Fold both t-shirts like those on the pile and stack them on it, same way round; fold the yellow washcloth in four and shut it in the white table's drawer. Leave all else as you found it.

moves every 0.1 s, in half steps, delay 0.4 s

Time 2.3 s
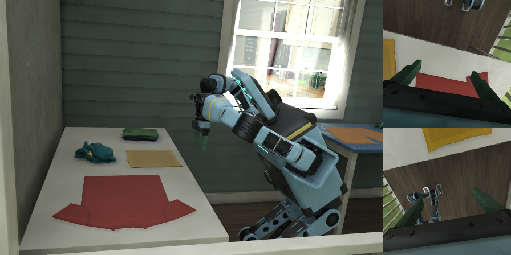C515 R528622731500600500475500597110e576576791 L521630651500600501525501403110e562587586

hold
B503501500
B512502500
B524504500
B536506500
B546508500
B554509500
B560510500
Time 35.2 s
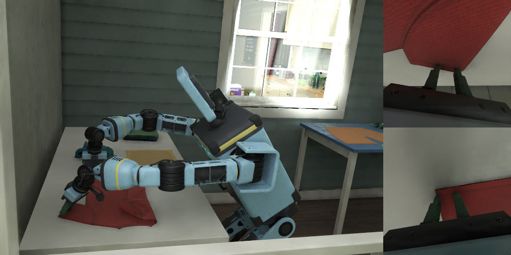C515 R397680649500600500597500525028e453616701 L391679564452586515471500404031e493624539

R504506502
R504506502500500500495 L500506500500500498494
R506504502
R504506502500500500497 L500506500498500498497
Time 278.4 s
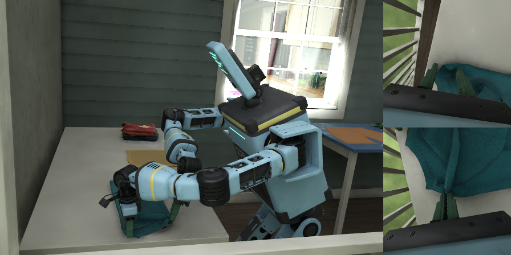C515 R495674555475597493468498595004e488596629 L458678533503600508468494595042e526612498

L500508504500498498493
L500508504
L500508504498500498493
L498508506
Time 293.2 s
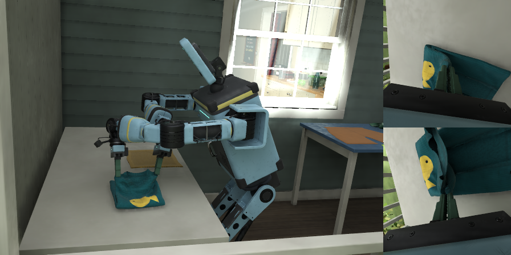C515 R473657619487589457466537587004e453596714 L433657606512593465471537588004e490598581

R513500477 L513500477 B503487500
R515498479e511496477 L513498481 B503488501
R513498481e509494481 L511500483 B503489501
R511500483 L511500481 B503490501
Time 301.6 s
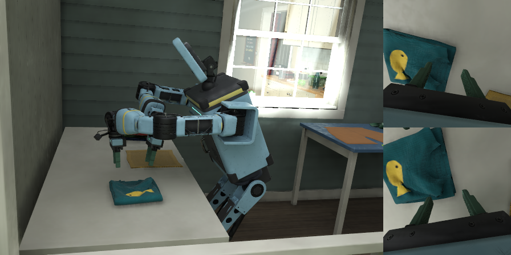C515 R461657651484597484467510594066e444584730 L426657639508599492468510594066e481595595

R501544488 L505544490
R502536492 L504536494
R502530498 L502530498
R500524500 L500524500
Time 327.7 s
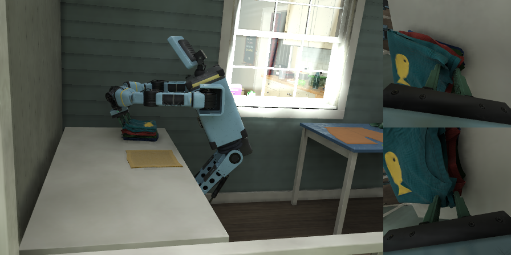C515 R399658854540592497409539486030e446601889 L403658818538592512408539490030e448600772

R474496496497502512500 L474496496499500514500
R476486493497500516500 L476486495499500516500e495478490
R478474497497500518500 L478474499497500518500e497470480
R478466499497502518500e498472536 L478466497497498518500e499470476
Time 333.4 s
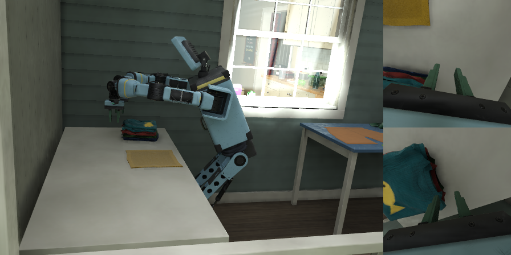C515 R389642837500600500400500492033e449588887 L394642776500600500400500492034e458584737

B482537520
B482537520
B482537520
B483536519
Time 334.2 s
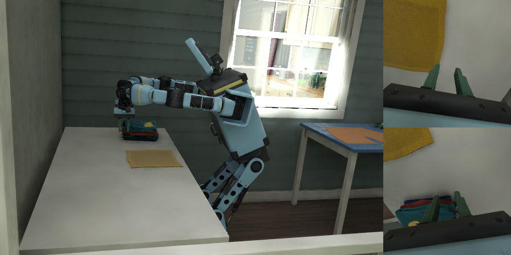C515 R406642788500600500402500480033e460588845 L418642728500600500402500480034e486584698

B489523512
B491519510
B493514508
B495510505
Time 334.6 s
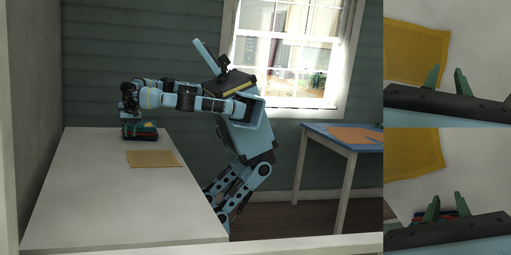C515 R414642768500600500403500476033e466588827 L429642709500600500403500476034e500584681

B498505503
hold
hold
hold
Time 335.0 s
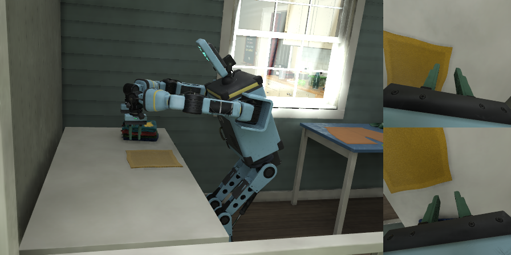C515 R420642757500600500404500473033e471588816 L437642698500600500404500473034e509584671

hold
hold
hold
hold
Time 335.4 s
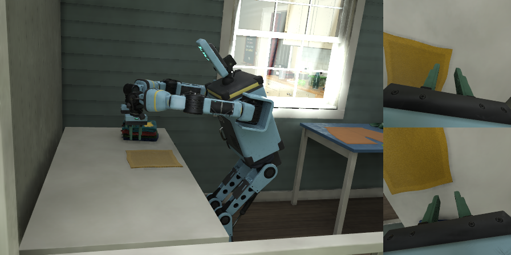C515 R420642756500600500404500473033e471588815 L437642697500600500404500473034e510584670

R496526500 L496526500
R494552498 L494552498
R492566498 L492566498
R490562497 L490562497
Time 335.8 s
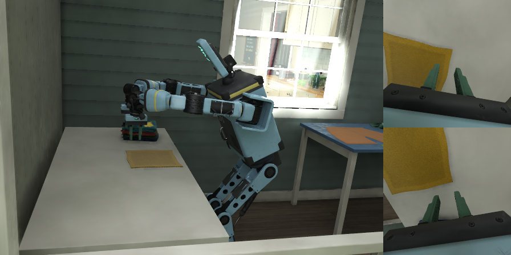C515 R420642756500600500404500473033e471588815 L437642697500600500404500473034e510584670

R492562498 L492562498
R492562498 L494560498
R492562498 L492560498
R490562499 L492562496e491530521
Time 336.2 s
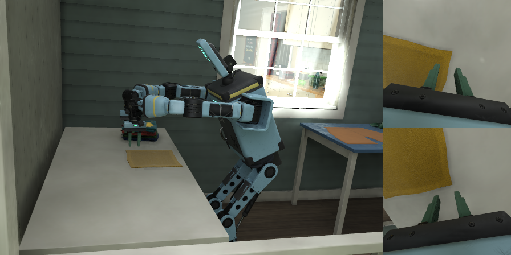C515 R419652756500600500404500473033e471593814 L436652697500600500404500473034e509589671

R492558498 L492560498
R494552498 L494552498
R496546500500500500500 L496544500
R498538498 L498536500
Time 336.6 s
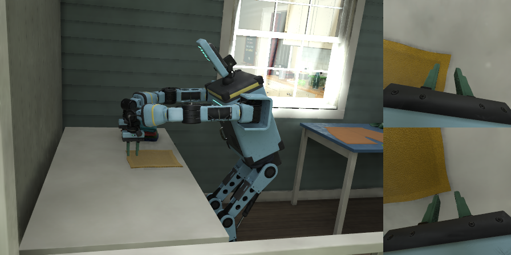C515 R417666756500600500404500473033e472601810 L434666696500600500404500473034e508597674

R498530500 L500530500
R500524500500500500494 L500524500498500500493
R502514500 L502516502
R506510502500500500490 L504508502500500500491
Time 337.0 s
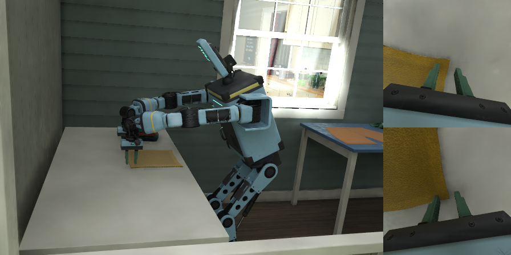C515 R416676755500600500404500472033e474607805 L433676696500600500404500473034e507604678

R506510502e495496514 L506508500
R506510504500500500493 L506508500500500500493
R508510504 L508508502
R506510504502500500494 L508508502500500500494
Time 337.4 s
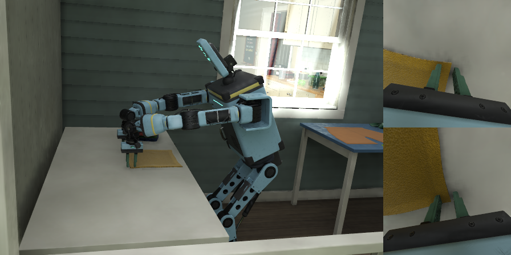C515 R416679755500600500404500472022e475610803 L434680696500600499404500473022e506606680

R508510504 L508508502
R508510504500500498494 L508508502500500498495
R510510503500500498500 L508508502
R510512505 L510510501
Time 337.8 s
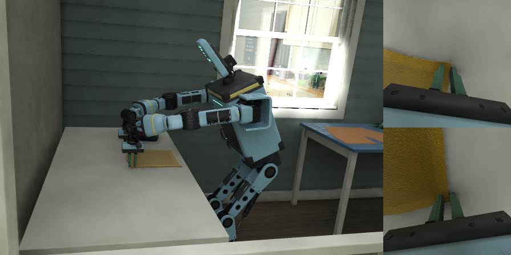C515 R417679755500600499404499472011e473609807 L435680697499600500404499473011e507606677

L506508500500500500495
hold
hold
hold
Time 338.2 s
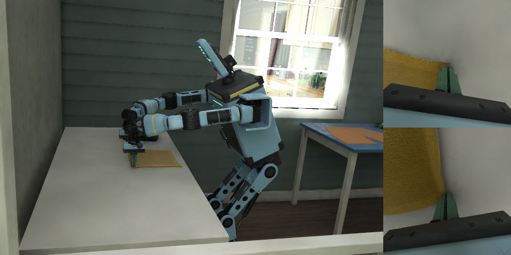C515 R419679756500600499404500473003e473608809 L436680697500600500404500473002e508606676

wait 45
R502510502
R502502502 L502498498
R502492502 L502490498
R502482502 L500482498
R500478502 L500476500
R500486502
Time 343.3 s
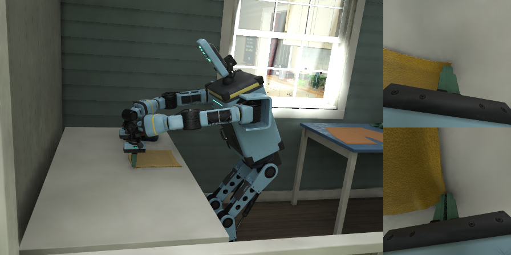C515 R419679756500600499404500473003e473608809 L436680697500600500404500473000e508605675

L500496500
R500500500
hold
hold
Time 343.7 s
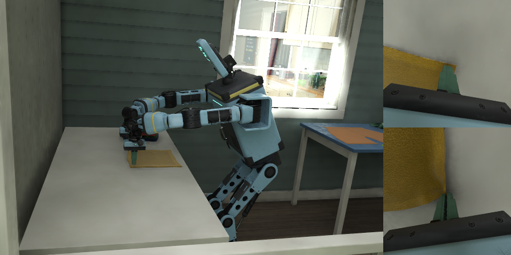C515 R419676756500600500404500473003e472607811 L437676697500600500404500473000e508603673

L494504500500500500511
L490506503500500500523
L488506503
L486506503500500500521
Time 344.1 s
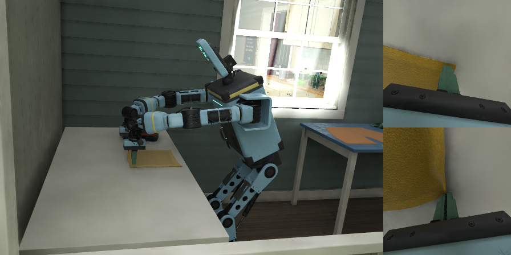C515 R419676756500600500404500473003e472606811 L436675697500600500404500473000e508603673

L486506501
L486506503
L492510500
L498518502
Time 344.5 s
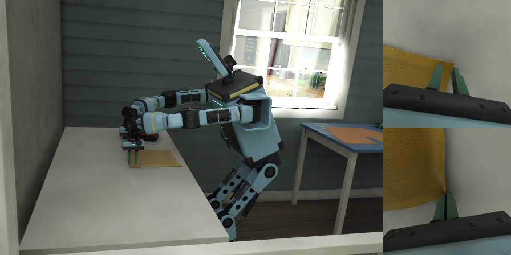C515 R419676756500600500404500473003e472606811 L434676697500600500404500473030e507604676

L500520500
L500518500
L500514500
hold
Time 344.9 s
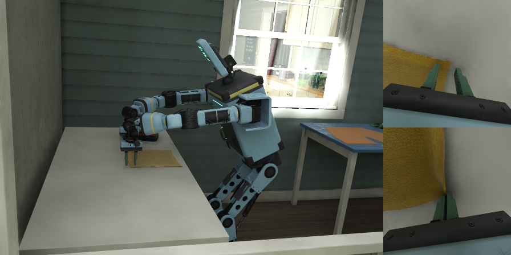C515 R419676756500600500404500473003e472606811 L432678698500600500404500473034e506606681

hold
L498512498500500496500
L498512498502500492500
L498510498501500490500
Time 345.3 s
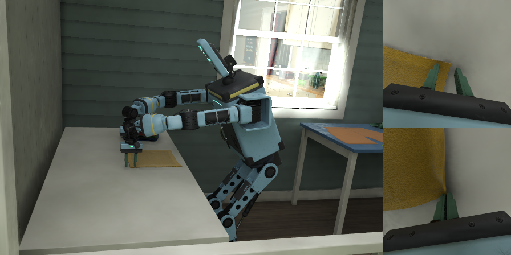C515 R420675756500600500404500473003e472606811 L432680698500600500404500473034e506608682

L502510500502500492495e489522589
L504508502502500494500e497512552
L508508502502500496491e500502502
L506510502e503498480
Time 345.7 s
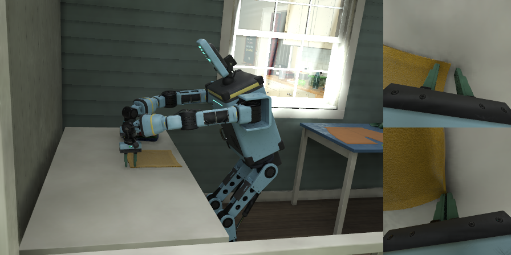C515 R420676756500600500404500473003e472606811 L432680698504600501404505473035e505609687

L506508502500500498495e504498474
L508508502e506498472
L508508502500500500495
hold
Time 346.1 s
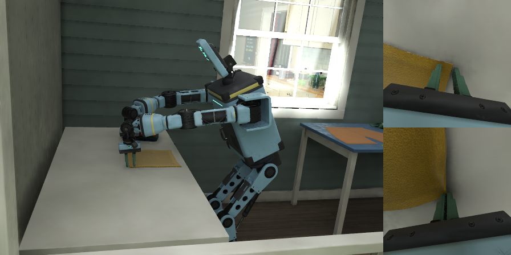C515 R419676756500600500404500473003e472607811 L432680698508600502404508473025e504611697

L506508502500500500494
L508508502
L508510502500500498496
L508510500
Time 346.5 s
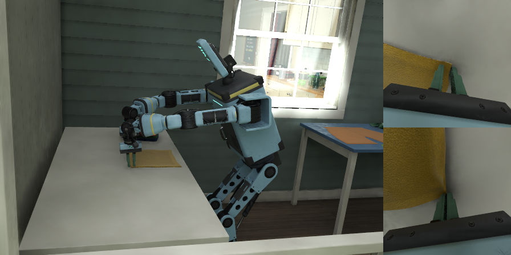C515 R419676756500600500404500473003e472606811 L434680698508600502404508473016e504609691

L508510500500500498497
L508510502
L508512500
hold
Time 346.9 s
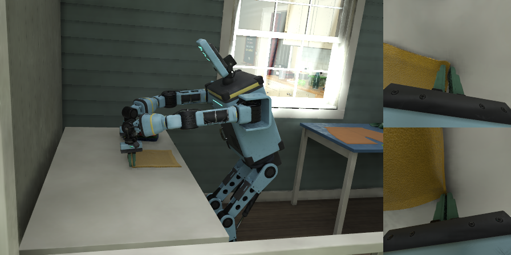C515 R420676756500600500404500473003e472606811 L434680699508600502404508473009e505608688

hold
hold
hold
hold
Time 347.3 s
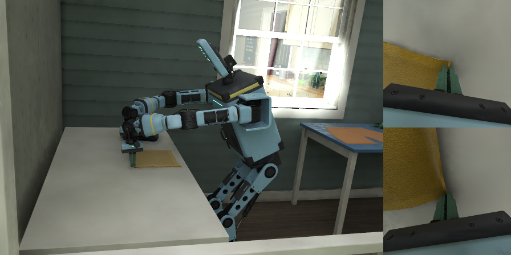C515 R420676756500600500404500473003e472606811 L435680699508600502404509473004e505608685

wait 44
L504508496498500500500
L502504496498500502500
L502496496498500506500
L502490498498500506500
L502486498496500508500
L500484500496500508500
L500484498498500506500
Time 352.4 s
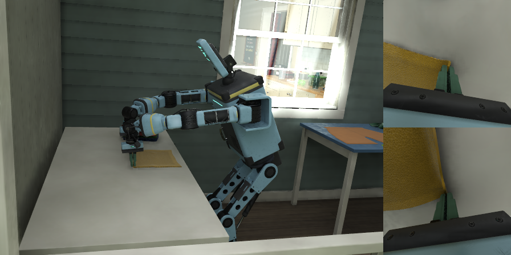C515 R419676756500600500404500473003e472606811 L436680699507600502404508473004e505607684

L500492500500500504500
hold
L500500500
hold
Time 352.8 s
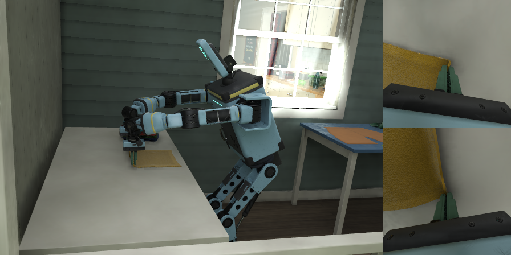C515 R419676756500600500404500473003e472606811 L436677699502600500404502473003e507604677

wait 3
R510490501500500504500 L510490501498500504500
R520480505498500508500 L520480505498500506500
R527472508497500510500 L524472507496500508500
R529472508496500508500 L527474508497500510500
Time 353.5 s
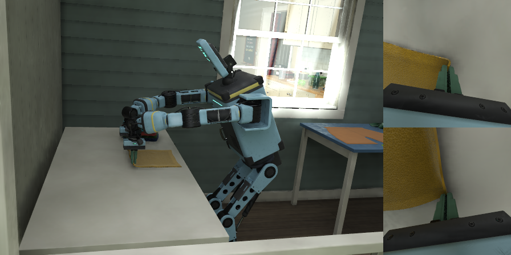C515 R419676756500600500404500473003e472606811 L436676699500600500404500473003e507603675

R529470508497500510500e497470548 L529472508497500512500e520464457
R533472508497500510500 L533472508499500510500e522464461
R537470510497500510500 L535470508499500510500
R537470510497500512500 L537470510497500512500
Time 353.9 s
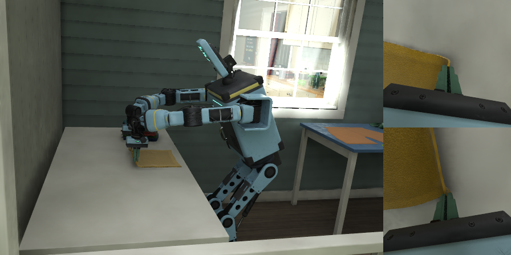C515 R423672757495600499404495473003e471603819 L439672700496600498404496473003e510599669

R537470510497500512500 L537470510497500514500
R539474510497500512500 L537474510497500512500
R541476512497500514500 L539476510497500512500
R541478512497500514500 L539478512495500514500
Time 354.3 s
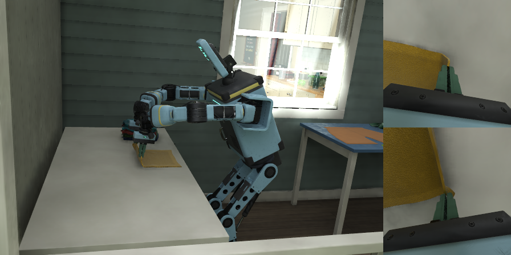C515 R430666759487599496405487473003e470598830 L446666701487599497405487473003e514592660

R543482512497500514500 L541482512495500514500e521476479
R543488512497500514500 L541486512497500514500e519480481
R543494512497500514500e505488524 L541494512497500514500e517486483
R543500512497500514500e505492520 L543500510495500516500
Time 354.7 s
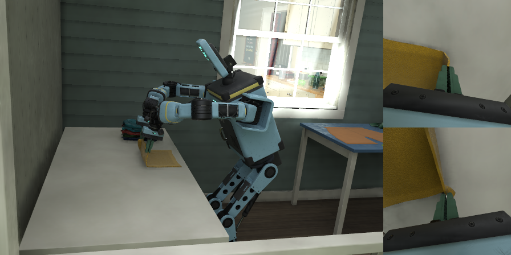C515 R438660761477597494407476474003e471594838 L454660704477597494407477473003e519587653

R543500510495500516500e505496518 L541502512495500516500
R543510514497500514500 L543510512497500514500
R541514512497500514500 L541514512497500514500
R541520512497500514500 L541518510495500514500
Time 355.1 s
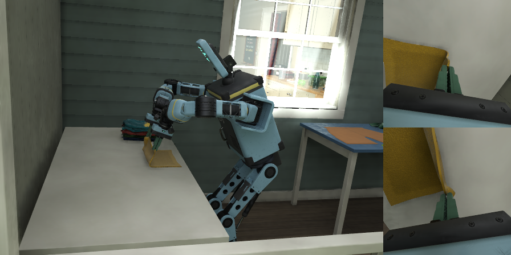C515 R448657764467594491410465474003e472591844 L463657706467594491410465474003e523583649

R541524512497500514500 L539522510495500512500
R539524510497500514500 L537524512497500512500
R539526510497500512500 L537526510497500512500
R537526510497500512500 L537528510497500514500
